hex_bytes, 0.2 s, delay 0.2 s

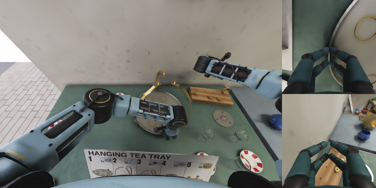R 473 405 474, 84 45 31, 34 0 -94, 5, tips 19 -11 131, 19 11 131, -19 6 131, -19 -7 131. L 150 615 190, 0 100 0, -21 0 98, 0, tips 19 7 130, 19 -6 131, -19 -6 130, -19 8 130. Base. Head 0 52. Camera 634, 0 79 61, 100 0 0

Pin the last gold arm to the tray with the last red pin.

800800800800800800F3A8008008008008008008008008008008008008698077EB801801858FF8800800800800800800800800800800800800800800800800800
